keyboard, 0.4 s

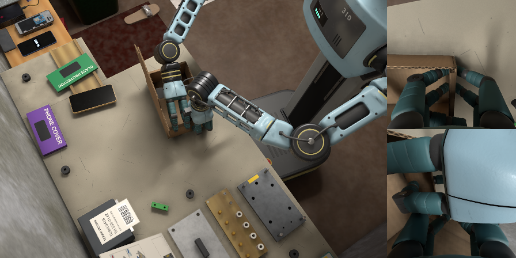R 17 1025 443, 21 47 -86, 12 -88 -46, 0, tips 18 -7 131, 19 6 132, -19 7 131, -19 -5 131. L 72 1080 475, 1 100 -3, 38 -4 -92, 2, tips 18 10 126, 19 -9 127, -19 -9 127, -19 9 126. Base. Camera 1114, 5 92 39, 100 -5 0

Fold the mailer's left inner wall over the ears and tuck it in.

R> a1 f16 w3 thumb 0 3 -3 index 0 -7 -4 middle 0 -6 -4 ring 0 6 -4 L> x2
